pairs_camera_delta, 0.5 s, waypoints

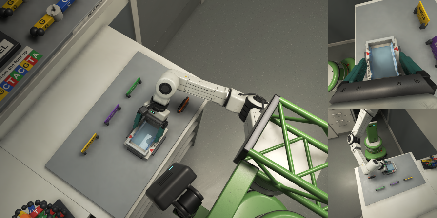R -68 89 1295, -36 79 50, -83 -51 21, 92. Base. Camera 1303, -1 -38 -93

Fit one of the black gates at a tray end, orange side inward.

position x=+29 y=-75 z=+2 rotation rx=-0.6 ry=-0.1 rz=+0.1 grip=-45 | base forward=+0 left=+0 turn_left=+0.0
